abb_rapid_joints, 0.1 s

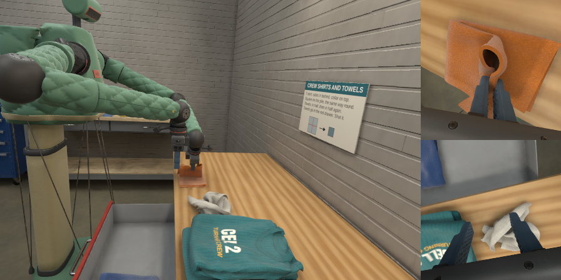R joints 46 81 -63 122 76 -79 40, 570 -487 1038, -1 0 -100, 0 100 0, 55. L joints 68 4 -100 83 66 -103 83, 668 -144 891, 0 44 -90, 0 -90 -44, 9. Torso joints 873. Base. Camera 542 -1460 1387, 16 96 -24, 99 -14 7
T_ROB_R: MoveAbsJ [46.3,81.1,-63.3,121.7,75.7,-79.3,40.4], vmax, fine, tool0;
T_ROB_R: g_MoveTo 54.7;
T_ROB_L: MoveAbsJ [67.8,4.0,-99.8,82.9,65.6,-102.7,83.4], vmax, fine, tool0;
T_ROB_L: g_MoveTo 8.5;
Set_torso [872.8];
Set_base [0.0,0.0,0.0];

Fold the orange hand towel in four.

T_ROB_R: MoveAbsJ [46.3,81.1,-63.3,121.8,75.6,-79.4,40.5], vmax, fine, tool0;
T_ROB_L: MoveAbsJ [66.9,-0.2,-102.0,77.1,65.2,-104.5,82.5], vmax, fine, tool0;
T_ROB_L: g_MoveTo 4.9;
Set_base [0.0,0.1,0.0];
